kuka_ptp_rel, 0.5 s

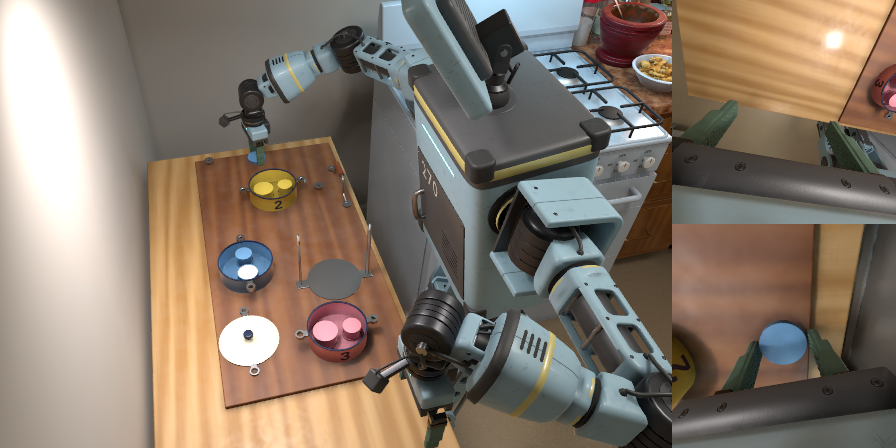R joints 80 73 -96 70 93 -65 -14, 410 -604 24, 1 0 -100, 19 -98 0, 58. L joints 105 92 -82 130 100 -102 39, 277 420 266, -1 0 -100, 0 -100 0, 110. Torso joints 511. Base. Camera 513 839 1097, -17 -70 -69, -97 23 0

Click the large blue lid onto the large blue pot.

R: PTP_REL {A1 1.82, A2 1.48, A3 0.96, A4 2.53, A5 -1.05, A6 -2.58, A7 1.26}
R: GRIP(46.5)
L: PTP_REL {A1 0.01, A2 0.16, A3 0.02, A4 0.06, A5 0.01, A6 0.02, A7 -0.09}
